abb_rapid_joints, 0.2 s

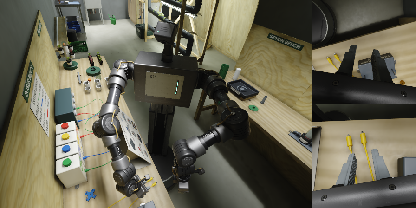R joints 79 0 -133 52 -33 49 -154, 520 -25 85, -41 42 -81, 71 70 0, 29. L joints 99 11 -117 84 -72 9 76, 562 159 235, -1 13 -99, 100 6 0, 29. Torso joints 857. Base. Camera 916 24 1071, -75 -6 -66, -13 99 6
T_ROB_R: MoveAbsJ [78.8,0.4,-132.9,52.3,-32.6,48.5,-154.0], vmax, fine, tool0;
T_ROB_R: g_MoveTo 29.4;
T_ROB_L: MoveAbsJ [99.0,11.2,-117.4,84.4,-72.4,9.4,75.8], vmax, fine, tool0;
T_ROB_L: g_MoveTo 29.4;
Set_torso [857.3];
Set_base [0.0,0.0,0.0];

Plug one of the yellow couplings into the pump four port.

T_ROB_R: MoveAbsJ [78.5,0.4,-133.0,52.2,-32.5,48.2,-154.0], vmax, fine, tool0;
